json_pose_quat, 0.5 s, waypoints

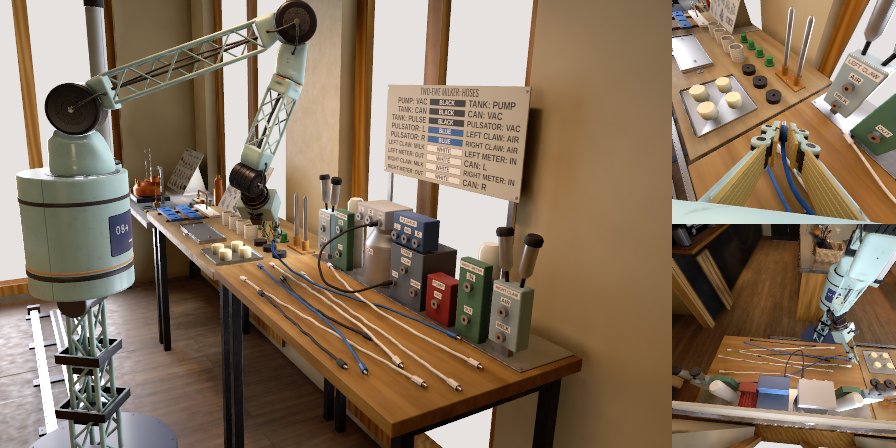R 489 389 121, 6 70 -71, 100 -9 0, 14. Base. Camera 947 -1480 639, -12 96 -24, 99 13 2
{"arm": {"position": [0.489, 0.389, 0.121], "rotation": [0.259, -0.682, -0.623, -0.282], "gripper": 0.014}, "base": [0.000, 0.000, 0.000]}

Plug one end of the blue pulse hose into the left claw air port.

{"arm": {"position": [0.564, 0.453, 0.149], "rotation": [0.162, -0.834, -0.399, -0.344], "gripper": 0.000}}
